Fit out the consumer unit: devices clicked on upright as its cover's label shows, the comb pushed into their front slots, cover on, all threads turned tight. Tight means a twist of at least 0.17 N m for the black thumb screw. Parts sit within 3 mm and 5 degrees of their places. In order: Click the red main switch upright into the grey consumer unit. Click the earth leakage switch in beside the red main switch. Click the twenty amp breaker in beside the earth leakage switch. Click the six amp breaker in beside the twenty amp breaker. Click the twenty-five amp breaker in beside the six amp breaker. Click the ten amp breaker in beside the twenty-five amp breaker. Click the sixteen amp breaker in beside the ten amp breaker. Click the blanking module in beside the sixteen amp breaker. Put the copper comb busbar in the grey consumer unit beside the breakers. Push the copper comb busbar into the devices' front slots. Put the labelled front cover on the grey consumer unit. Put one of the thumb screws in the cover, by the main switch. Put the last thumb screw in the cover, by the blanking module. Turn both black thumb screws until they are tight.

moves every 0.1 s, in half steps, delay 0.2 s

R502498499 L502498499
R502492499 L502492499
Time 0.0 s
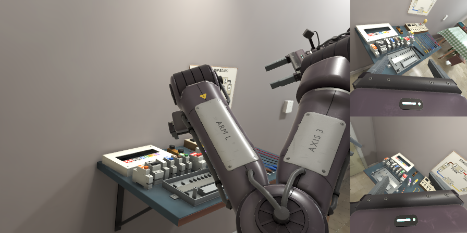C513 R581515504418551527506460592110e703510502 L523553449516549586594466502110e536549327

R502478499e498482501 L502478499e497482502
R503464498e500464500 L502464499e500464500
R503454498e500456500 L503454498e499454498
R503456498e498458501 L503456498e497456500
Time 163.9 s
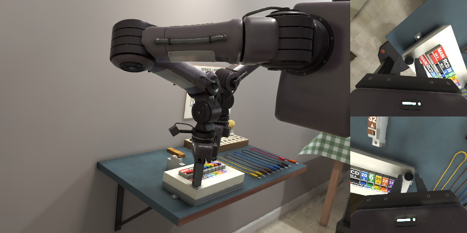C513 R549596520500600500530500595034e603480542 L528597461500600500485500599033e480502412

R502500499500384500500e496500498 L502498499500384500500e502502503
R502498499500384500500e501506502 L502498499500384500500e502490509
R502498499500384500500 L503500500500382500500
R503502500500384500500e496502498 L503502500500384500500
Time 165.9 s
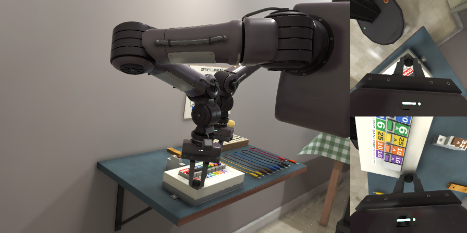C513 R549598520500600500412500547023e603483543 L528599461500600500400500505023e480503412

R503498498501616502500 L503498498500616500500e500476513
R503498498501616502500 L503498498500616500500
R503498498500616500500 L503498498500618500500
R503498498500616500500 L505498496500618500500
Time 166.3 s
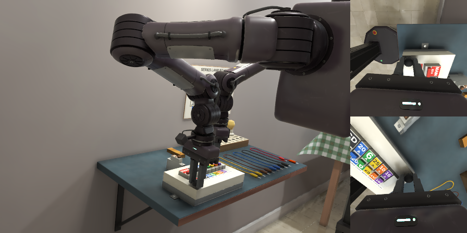C513 R548599520500600500491500600024e606490545 L528599461500600500449500586023e480499414

R503498498500616500500 L505498496500616500500e501478514
R503498498500616500500 L505498496500616500500
R503498495500616500500e504526499 L505498496500616500500
R502498496500616500500 L505498496500616500500
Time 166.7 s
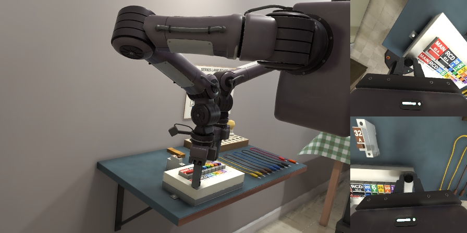C513 R549599520500600500571500570024e610497546 L528599462500600500533500594023e480495417

R502498496500616500500 L503498495500616500500e504476517
R502498496500616500500e502512499 L503498495500618500500
R502498496500616500500e496502498 L503498495500618500500
R502498496500616500500e498506497 L503498495500616500500e504498502
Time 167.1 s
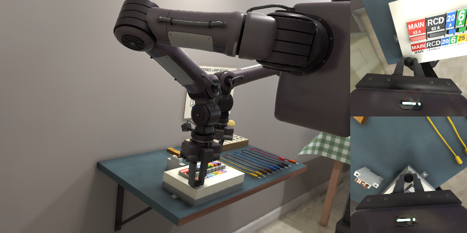C513 R549599520500600500600500490024e612503547 L528599462500600500594500535023e481490420

R501498494500616500500e496502498 L502498493500616500500
R501498494500616500500e496500498 L502498493500616500500e502504499
R499498496500616500500e494494499 L501498494500616500500
R500498497500616500500 L501498494500616500500e500502500
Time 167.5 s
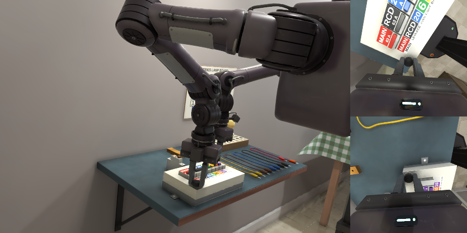C513 R549599520500600500565500424024e613503546 L528599462500600500591500460023e482488422

R500498497500616500500e493500498 L501498494500618500500e498508497
R500498497500616500500 L501498494500616500500
R500498497500614500500e500514497 L501498494500612500500
R500498497500598500500 L499498496501598502500
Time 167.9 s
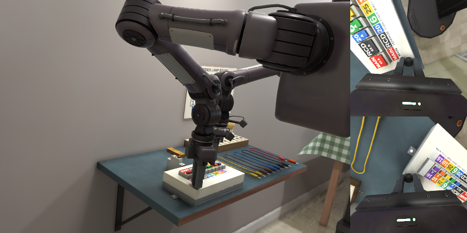C513 R549599520500600500483500401024e612503546 L529599462500600500527500404023e482488421

R500498497500574500500 L500498497501574502500
R500498497500542500500 L500498497500542500500
hold
hold
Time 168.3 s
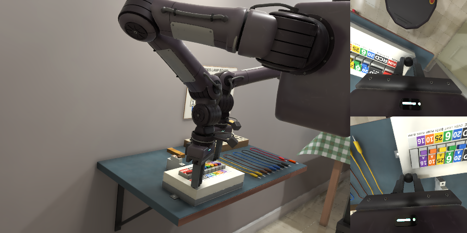C513 R549599520500600500420500440024e613506546 L528599462500600500454500411023e483485424

hold
R502498499500500500510 L500498497500500500510
hold
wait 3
R502498499
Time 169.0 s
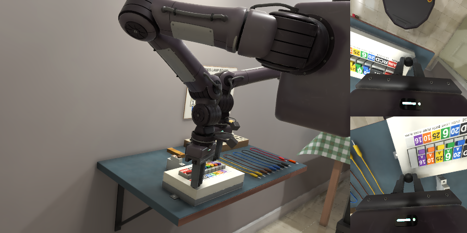C513 R549599520500600500418500443023e614507546 L528599462500600500451500413023e483484424

R502496499500484500500 L502496499500484500500
R502494499500458500500 L502494499500458500500
R502492499500430500500e487478500 L503492500500430500500
R502490499500406500500e488470502 L502490499501406502500
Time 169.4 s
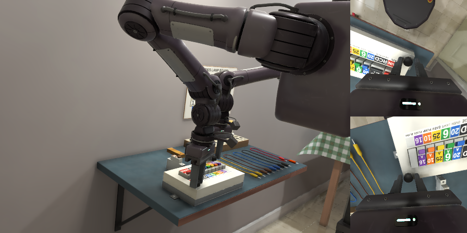C513 R549598520500600500421500439033e613507546 L528599461500600500455500411033e483484423

R502490499500394500500e487472500 L502492499501394502500
R502496499500390500500e486476498 L502496499500390500500
R502498499500388500500 L502498499500388500500
R502498499500390500500 L502498499500388500500
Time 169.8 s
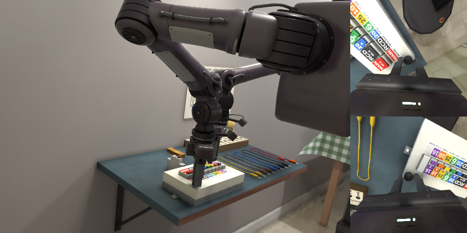C513 R549597520500600500465500406033e612501547 L528597461500600500509500400033e481488420

R502498499500390500500 L502500499500388500500e498518491
R502498499500390500500e490472497 L502500499500388500500
R504498499500388500500 L502498499500390500500
R502498499500388500500 L503498500501390502500
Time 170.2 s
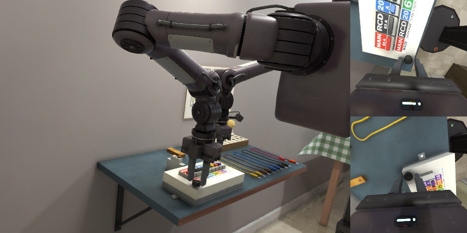C513 R549597520500600500546500411033e610496546 L528597461500600500580500440033e481492418

R502500499500390500500e485472494 L503500498500388500500
R502498499500390500500 L502498499500388500500
R502498499500390500500 L502498499500388500500
R503498500498388501500e485470491 L503500500500388500500e500512497
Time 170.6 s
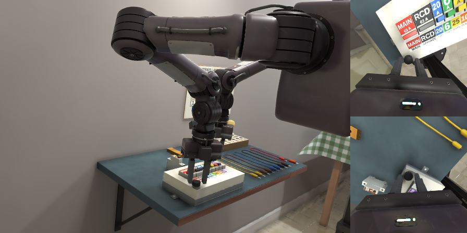C513 R549597520501600500597499475033e607490546 L528597461500600500598500520033e480496415

R503500500498388501500 L502502499500390500500
R502504499500390500500 L503504500500390500500
R502508499500400500500 L502506499498398501500
R502508499500416500500e492500496 L502508499498416501500
